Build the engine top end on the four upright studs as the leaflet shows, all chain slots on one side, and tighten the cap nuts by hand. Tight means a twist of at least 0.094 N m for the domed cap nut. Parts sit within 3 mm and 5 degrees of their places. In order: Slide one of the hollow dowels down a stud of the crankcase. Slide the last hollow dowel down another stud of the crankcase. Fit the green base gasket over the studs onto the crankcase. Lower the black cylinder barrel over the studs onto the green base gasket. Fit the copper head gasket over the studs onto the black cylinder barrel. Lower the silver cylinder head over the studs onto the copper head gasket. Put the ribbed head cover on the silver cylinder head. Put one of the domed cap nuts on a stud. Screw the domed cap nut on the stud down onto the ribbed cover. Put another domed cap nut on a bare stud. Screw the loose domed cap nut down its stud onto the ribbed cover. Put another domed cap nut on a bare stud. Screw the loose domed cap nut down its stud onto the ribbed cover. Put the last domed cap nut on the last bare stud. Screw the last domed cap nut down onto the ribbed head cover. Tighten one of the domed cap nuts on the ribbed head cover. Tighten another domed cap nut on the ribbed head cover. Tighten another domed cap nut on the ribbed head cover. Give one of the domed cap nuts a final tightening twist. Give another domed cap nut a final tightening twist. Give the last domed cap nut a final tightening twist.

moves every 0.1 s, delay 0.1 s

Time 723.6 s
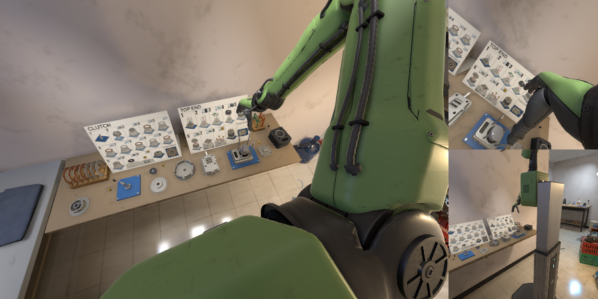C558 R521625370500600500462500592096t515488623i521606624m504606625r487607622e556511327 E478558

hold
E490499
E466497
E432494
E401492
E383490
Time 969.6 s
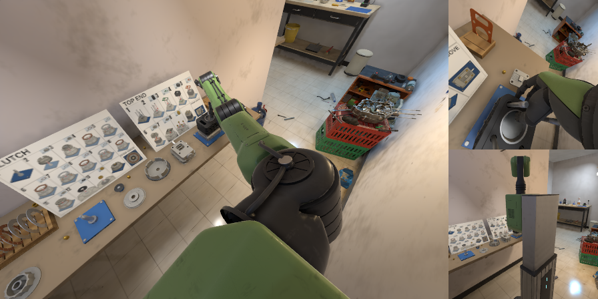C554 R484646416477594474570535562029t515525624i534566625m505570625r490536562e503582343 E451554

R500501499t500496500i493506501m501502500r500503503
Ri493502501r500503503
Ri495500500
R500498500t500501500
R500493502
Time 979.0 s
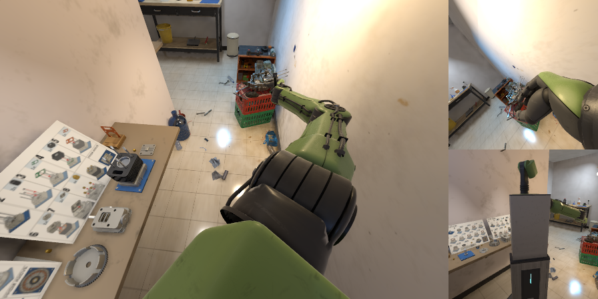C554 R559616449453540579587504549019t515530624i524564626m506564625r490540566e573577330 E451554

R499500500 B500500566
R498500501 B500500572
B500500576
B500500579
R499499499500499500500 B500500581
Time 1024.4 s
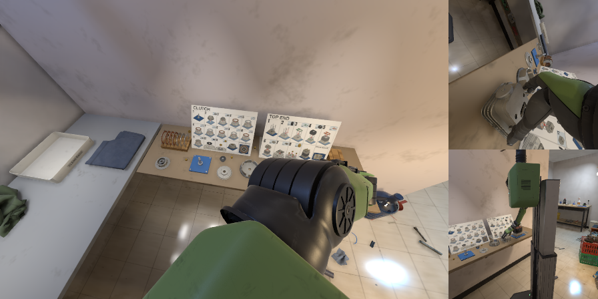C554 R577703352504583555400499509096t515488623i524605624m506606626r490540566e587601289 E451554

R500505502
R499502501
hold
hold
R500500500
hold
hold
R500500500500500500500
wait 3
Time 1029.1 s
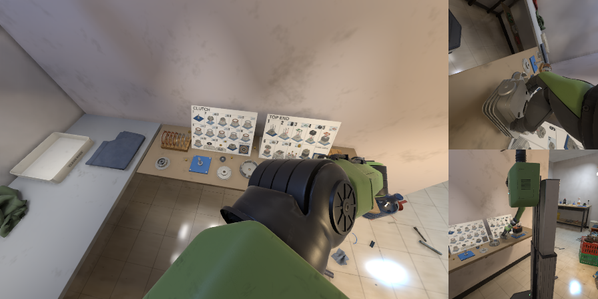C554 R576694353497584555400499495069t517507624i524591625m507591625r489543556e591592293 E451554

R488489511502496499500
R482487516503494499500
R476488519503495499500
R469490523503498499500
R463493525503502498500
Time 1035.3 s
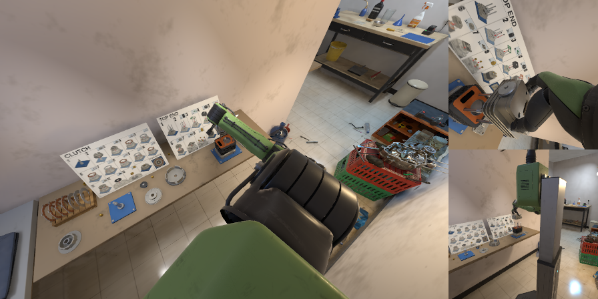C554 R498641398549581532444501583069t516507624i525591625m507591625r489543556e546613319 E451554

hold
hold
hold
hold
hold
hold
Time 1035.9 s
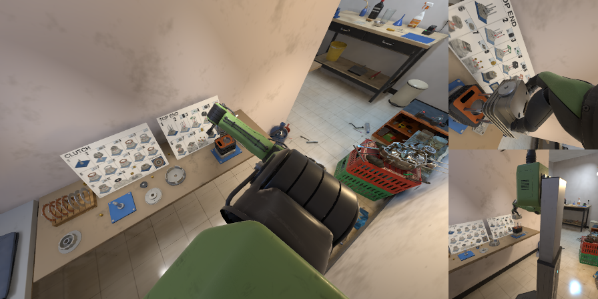C554 R498641398549581532444501583069t516507624i525591625m507591625r489543556e546613319 E451554

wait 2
R499497498
R499502498e499506501
R499511497e499515501
R499518497500500500500e499522501
R499519498e499522500
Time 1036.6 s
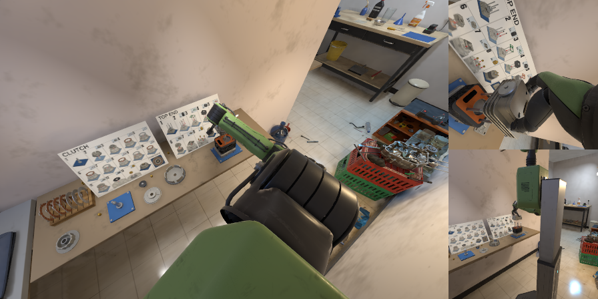C554 R498641398549581531445502583069t516507624i525591625m507591625r489543556e546611319 E451554

R499515498e499520501
R499508498e499513501
hold
hold
hold
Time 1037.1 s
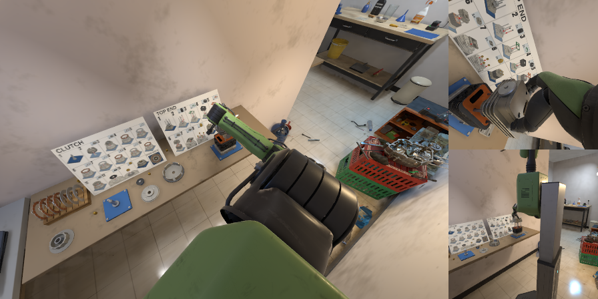C554 R498641398549581531445501583069t517507624i525591625m507591625r489543556e546613319 E451554

hold
hold
R499499498e500503501
R499503498e500507501
R499504498e500509501
R499500498e500506500
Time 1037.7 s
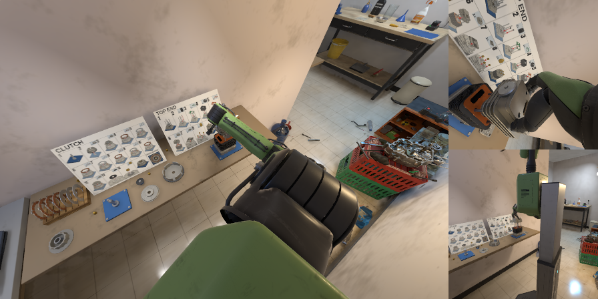C554 R498641398549581531445501583069t517507624i524591625m507591625r489543556e546613319 E451554

hold
hold
hold
hold
R500497498
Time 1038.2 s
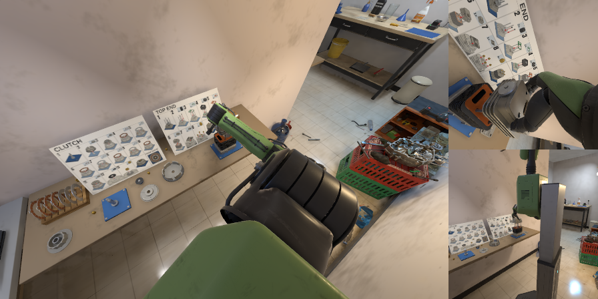C554 R498641398549581532445501583069t517507624i524591625m507591625r489543556e546613319 E451554

R500501498e500505501
R499508498e500513501
R499517498t502557480e499520500
R499522498e499522499
R499522498e500522499
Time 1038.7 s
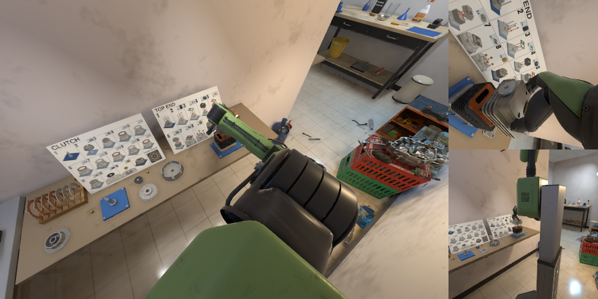C554 R499641398549581531445502583069t517507624i524591625m507591625r489543556e546614319 E451554

R499520498e500522500
R499517497e499522501
R499511498e499520502
R499503498e500511501
hold
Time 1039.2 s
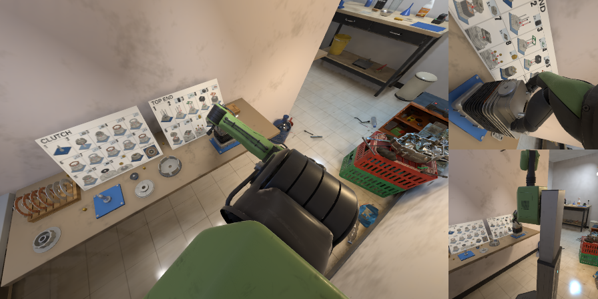C554 R498641398549581531445502583069t517507624i524591625m507591625r489543556e546613319 E451554

hold
hold
R499496498
R500499499t500545489i498475498m499477496
Rt499516499i499492500m500492499
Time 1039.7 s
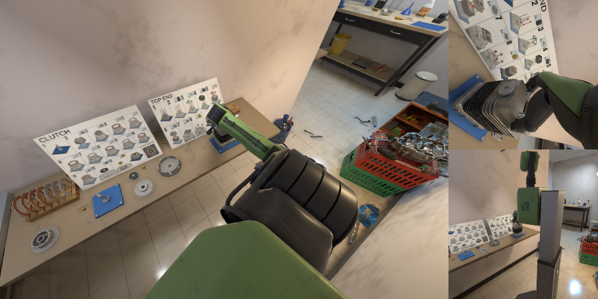C554 R498641398549581531445501583069t517507624i524591625m507591625r489543556e546613319 E451554

Rt500499500i500501500m500501500
Rt500498500i500502500m500502500
R499498498t500497499i500503500m500503500
Rt500497499i500504500m500504500
Rt499487499i500511500m500511500r500498504
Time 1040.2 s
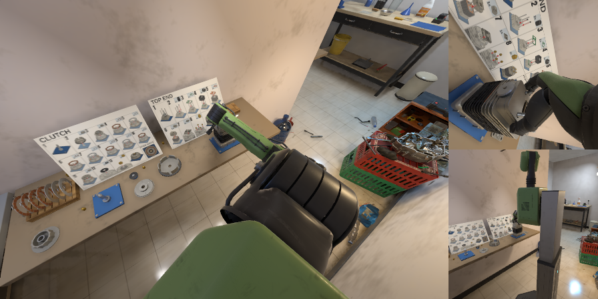C554 R498640399549581532444501583077t517503624i525594625m507594625r489543556e546613319 E451554

Rt499486499i499510499m499512500r500499505
Rt499491500i499507499r501499505
Rt499498501i499500500m500502500r501499506
R500499499t499502501i501500500m500497500
R500495499i500498501m500495500r500499504
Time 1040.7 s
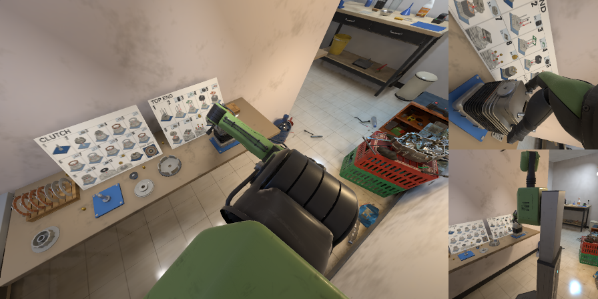C554 R498640399549581532444501583096t515490624i524604625m506606625r490541563e546613319 E451554

R499491499
R498486499501501499500
R498482499
R497478498501501499500
R497476497501501499500
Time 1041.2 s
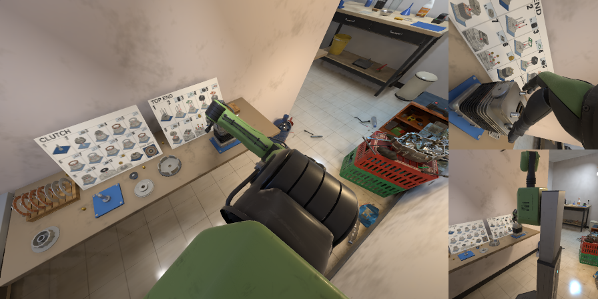C554 R498634398551580532445501584095t515492624i524601626m506601625r490540566e544611322 E451554

R497480498
R498488499
R499494500
R500498500500500500500
R501499500
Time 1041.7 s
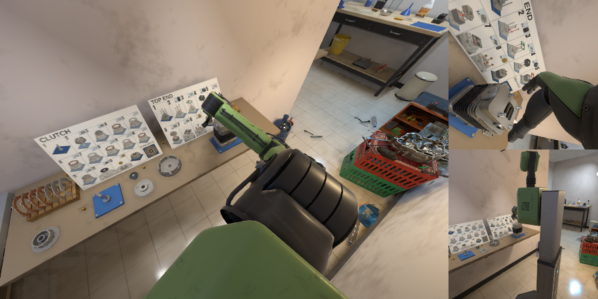C554 R496626397552579532446500584095t515492624i524601626m506601625r490540566e543610323 E451554

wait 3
R500500499500500500500
hold
Ri499501500m500494500
Rt500499500i496502499m498472494
Rt500497499i493503498m499449473
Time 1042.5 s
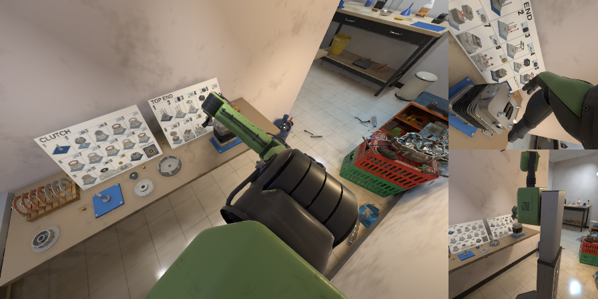C554 R497626397552579533446500584090t515492624i522602626m506591624r490540566e543610323 E451554

Rt500496499i493504498m500453457
Rm504474461
Rm502492479
Rm500498493
Rm500499495
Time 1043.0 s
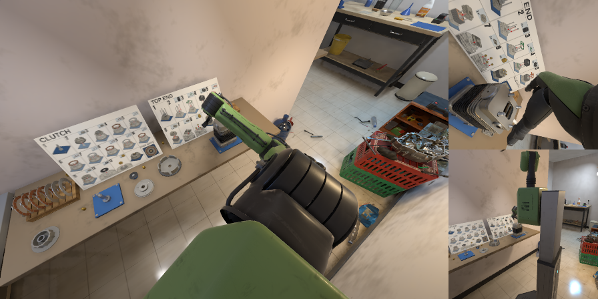C554 R497626397552579533446500584071t515488623i515604624m506544579r490540566e543610323 E451554

R502499500500502501500t500504501i500496501
R512494501503509505500t500511501i500488501m500500497
R523490502505518509500t500513501i500488500
R531496503507523513500t500513500i500492499
R534506503509524516500t500512500i500491499
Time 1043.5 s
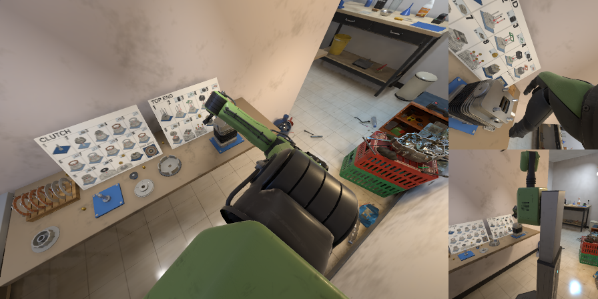C554 R505624398548584526467489594051t515502624i515590625m506543574r490540566e550606325 E451554

R534511503510523516500t500513500i500487500
R533510503511522516500t500513500i500487500
R531508504512521517500t500507500i500494500
R529507504512520517500t502523496i502478496m500500497r500500498
R527506504513518517500t500502500i500498500m499500500r500501500
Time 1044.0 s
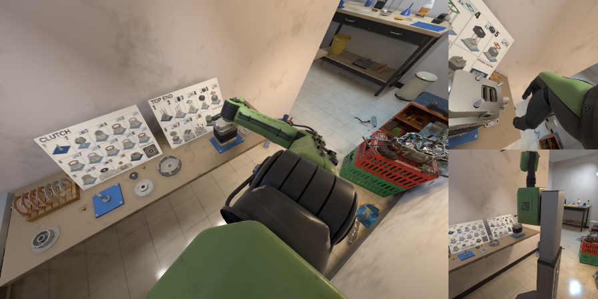C554 R521630400532591528512467594023t515520624i516572625m506543574r490540566e567595324 E451554

R525504505513517517500t500504500i500495500m500500501r500501500
R524503506514515518500t499492502i498509502r500500501
R522503506514514519500i499505501
R521504507513514520500t500496500
R520505508513513521500
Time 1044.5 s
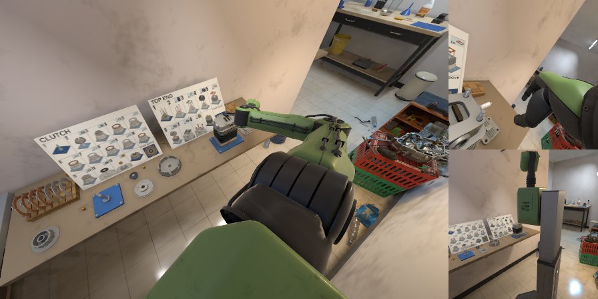C554 R533632404510589544549456576025t515519625i515574626m506543574r490540566e577582324 E451554

R521508511513512522500
R523513513511512524500
R526525517508512526500
R527536519504510525500
R520548516498505520500
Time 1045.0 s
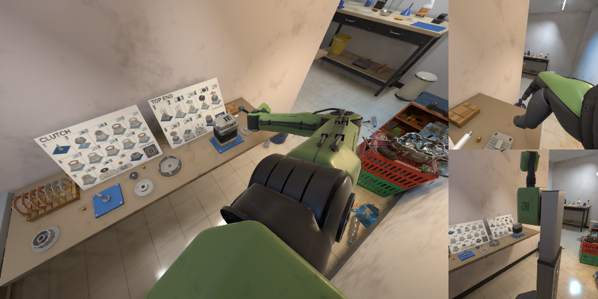C554 R545642412484579559579474556026t515518624i515575626m506543574r490540566e580580322 E451554

R508555511494500515500
R493557504493496511500
R482551499493493507500
R484532498496494503500
hold
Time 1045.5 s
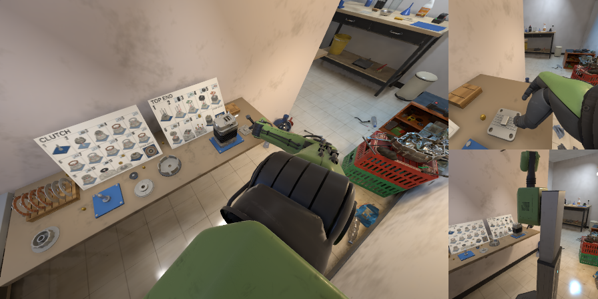C554 R542668414466581548578495562026t515518624i515575626m506543574r490540566e570601315 E451554

R499501499500500500500
hold
hold
R499504500e500505500
R499510500e500510500
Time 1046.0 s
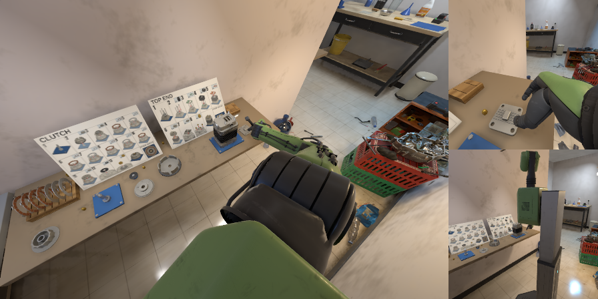C554 R542668414466581548578496562026t515518624i515575626m506543574r490540566e570601315 E451554

R500512500e500513500
R500508500e500508500
hold
hold
hold
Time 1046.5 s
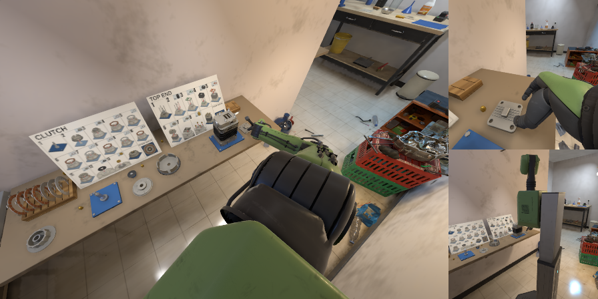C554 R542668414466581548578496562026t515518624i515575626m506543574r490540566e570601315 E451554

hold
R499501502
R494506511
R489512519499501501500
R488514518498501502500
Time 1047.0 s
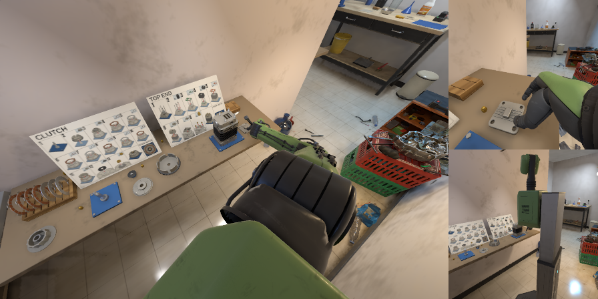C554 R539671419466581548579497562026t515518624i515575626m506543574r490540566e563605317 E451554

R490512513
R494509508499500501500
R496506505499500501500
R496506503
R496505503
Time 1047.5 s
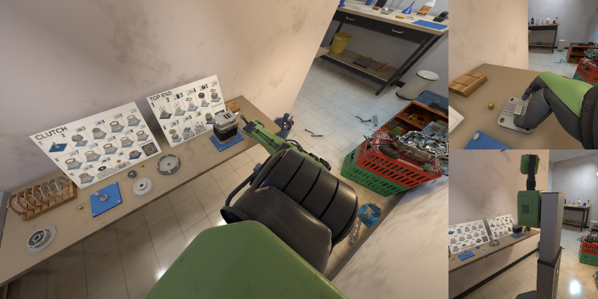C554 R536676423464581546579500562026t515518624i515575626m506543574r490540566e553609320 E451554

R498503502499500500500
R499501501
R500502500
hold
Ri500501499
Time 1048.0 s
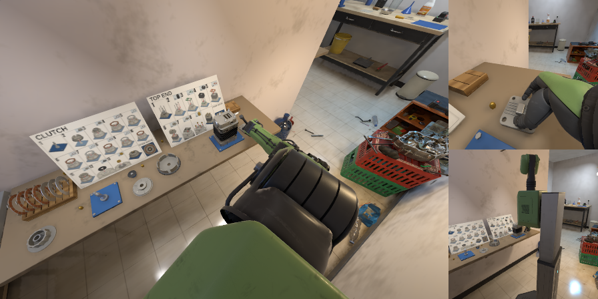C554 R535677424464582545579500562026t516519624i515575625m506543574r490540566e551609321 E451554

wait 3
Rt499503500i500497500
Rt499504500
Ri500500501
Rt499504500i500501500
Rt499504500
Rt499500500i500499500
Rt499506499i500492499m500500498r500500499
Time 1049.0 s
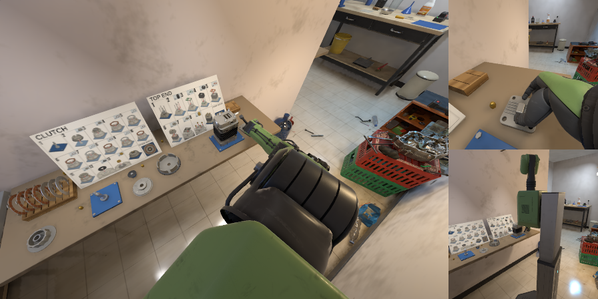C554 R535677424464582545579500562022t516523624i515576625m506543574r490540566e551609321 E451554

Rm500500497r500500497
Rm500500497
Rt499506499i500494500m500500497r500500497
Rt499507499i501494500m500500497r500501498
Rt499508498i501493499m500500497r500501498
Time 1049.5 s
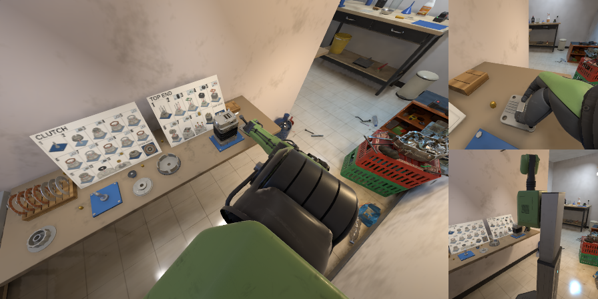C554 R535677424464582545579500562012t516528624i516566625m506543570r490541562e551609321 E451554

Rt500510498i501492498r500501498
R501500500t500512497i501491497m500501498r500500498
R501496500500501500500t500512497i501490497m500501498r500500498
R501492500501501500500t500513497i501488497m500501498r500501498
R500488500501501500500t500511497i501489497m500500498r500501498
R499487499501502500500t501506499i501494499m500500497r500501498
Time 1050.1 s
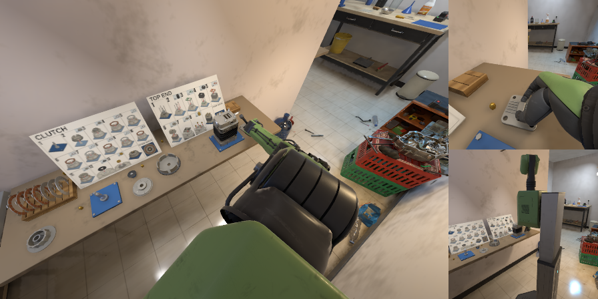C554 R535675423465582546579500561011t516530624i515566625m507545566r490542559e553608320 E451554

R499483499501502499500t501507498i501493498r500501498
R500483499502502499500t501509498i501491498
R499487500t501511497i501488497
R500493500t502513496i502487496r500500499
R500496500t502515495i503485495m500501499
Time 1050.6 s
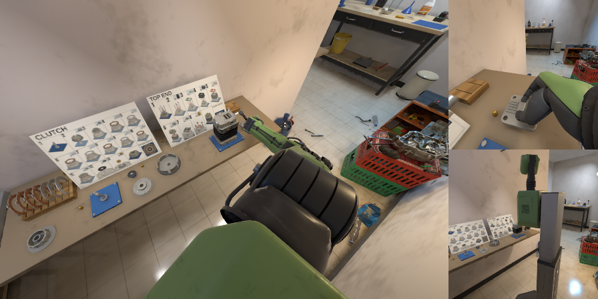C554 R535668423467581549581498558011t515530624i515566625m507544563r490543556e557606320 E451554

R500498499t502517495i503483495
hold
R499499500500500500500
R499499500
hold
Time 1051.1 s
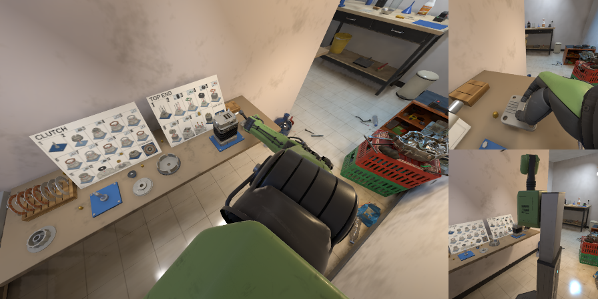C554 R535667423467581549581497558011t516530624i516565625m507545562r490543556e558606320 E451554

hold
hold
R500500500
R500500501
hold
hold
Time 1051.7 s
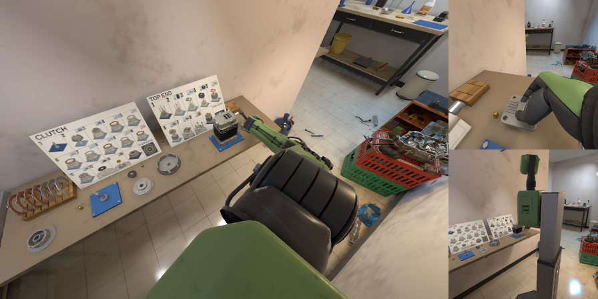C554 R535667423467581549581497558011t516530624i516565625m507545562r490543556e557606320 E451554

hold
R500498499
R500492499e500493500
R500485500e499485500
R499477500e500479500
R500473499e502477500
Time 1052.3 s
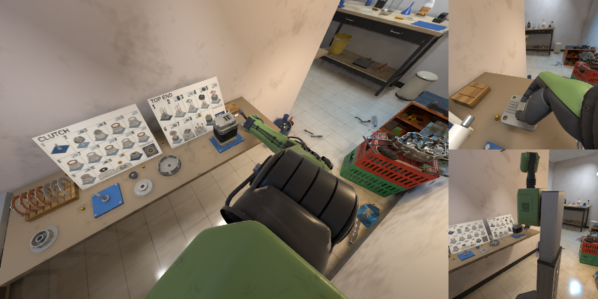C554 R535667423467581549581497558011t516530624i516565625m507545562r490543556e557606320 E451554

R500471499e503475500
R500474500e501477500
R500476500e500477500
R500477500e500478500
R500476499e500478500
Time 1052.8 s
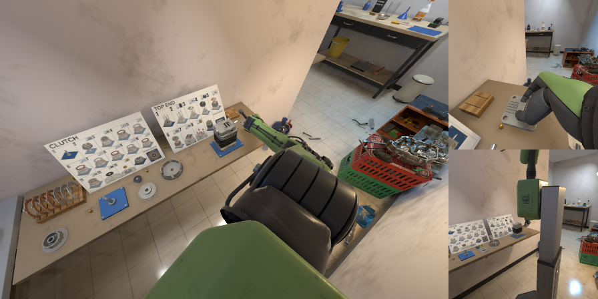C554 R535666424468581550581497558011t516530624i516565625m507545562r490543556e558606320 E451554

R500476499e500477500
R500477499e499478500
R500482500e497480500
R500489500t503517495e497487500
hold
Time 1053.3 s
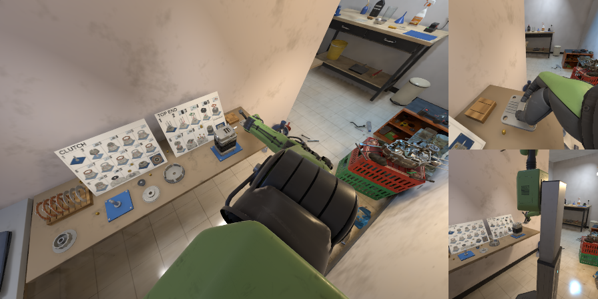C554 R535667424467581549581497558011t516530624i516566625m507545562r490543556e557606320 E451554

hold
hold
hold
R517492506506491499500
R533484512510481497500
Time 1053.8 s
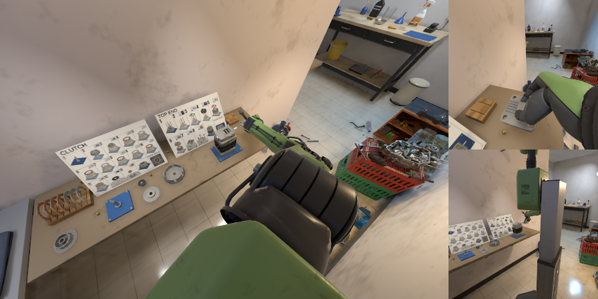C554 R538666425465579550578495562011t517530624i516565625m507545562r490543556e560605320 E451554

R537477511511475496500
R531474506509472497500
R523471499507471497500
R516470494505470497500
R509469488502469498500
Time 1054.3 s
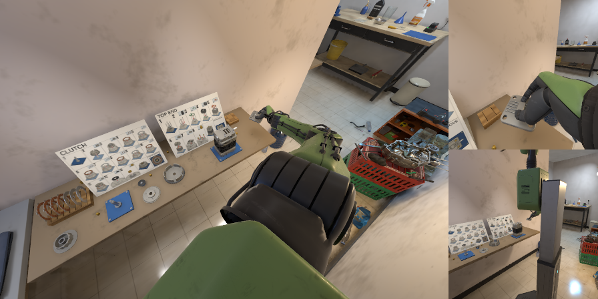C554 R551653426447575539538480590011t517530624i515565625m507545562r490543556e575588321 E451554

R506469482500469498500
R503470476497469498500
R501472474496471498500
R499482482497481499500
R498492492
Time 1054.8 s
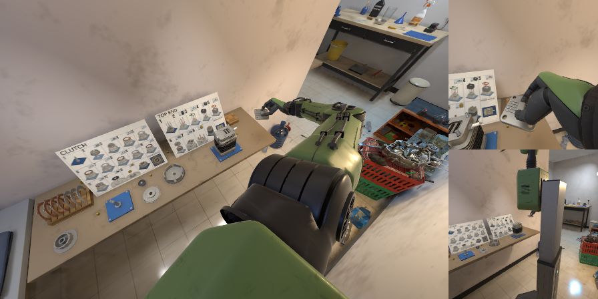C554 R553639415438578507489483598011t517530624i515565625m507545562r490543556e580573325 E451554

hold
hold
B500500501
Rt500516495 B497500510
B493500527
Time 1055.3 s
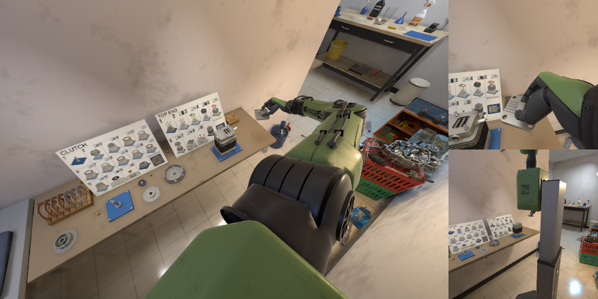C554 R553639414438578505488484598011t517530624i515565625m507545562r490543556e580572325 E451554

R498499499500500500500 B489500546
B486499558
R498499500 B484499563
B485499558
R500499499 B488499547
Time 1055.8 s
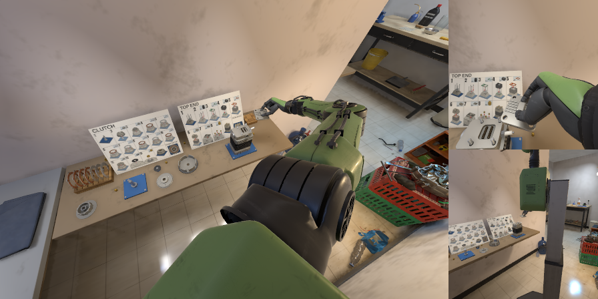C554 R552639414438578505488484598011t516530624i515566625m507545562r490543556e580572325 E451554

B492500531
R501500500 B497500514
B500500513
B501500525
B500500536
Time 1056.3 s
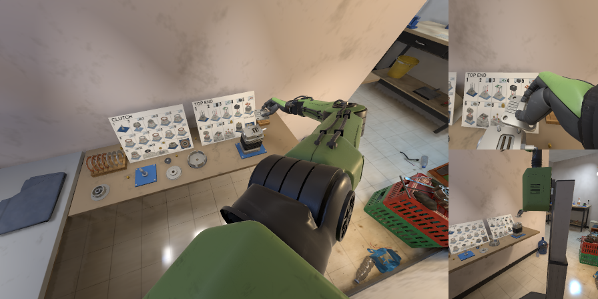C554 R552639414437578505488484598011t516530624i515566625m507545562r490543556e579572326 E451554

B500500532
B500500517
R502499499
R504499499
hold
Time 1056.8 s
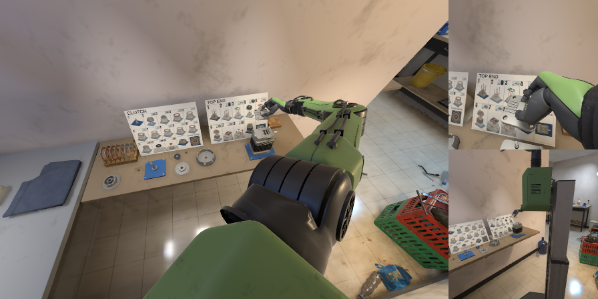C554 R553639414438578505488484598011t516530624i515566625m507545562r490543556e580572326 E451554

hold
hold
R506508486496497498500
R514517472492494497500
R516517471492495497500
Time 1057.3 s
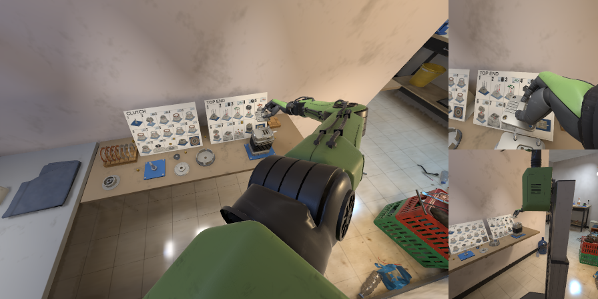C554 R556643408439580498484490598011t516530624i515566625m507545562r490543556e581572324 E451554

R512512478494497498500
R508507485495498499500
R505504489497498499500
R503502494
R501501497499500500500
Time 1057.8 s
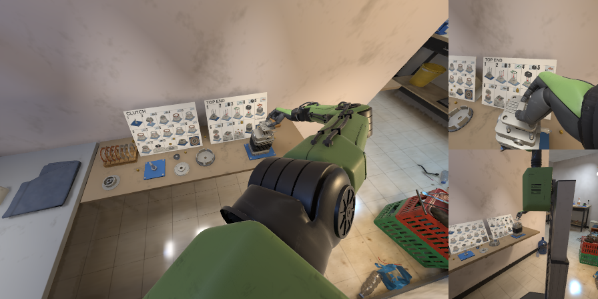C554 R560647401441580490479497598011t516530624i515566625m507545562r490543556e583572323 E451554

R501500498499500500500
hold
hold
hold
R499502499501500500500
R499504498
